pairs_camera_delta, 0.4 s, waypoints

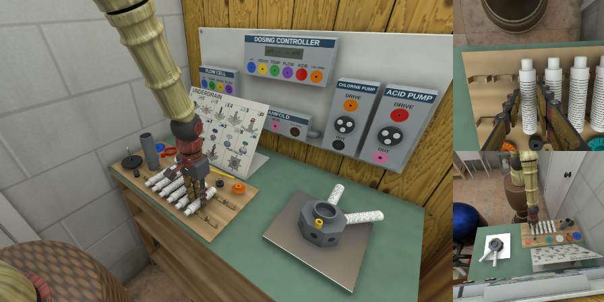R -92 163 714, 5 82 57, -77 -33 54, 26. Base. Camera 571, -3 -83 -56

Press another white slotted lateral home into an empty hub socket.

position x=+1 y=-4 z=-3 grip=-8 | base forward=+0 left=+0 turn_left=+0.0
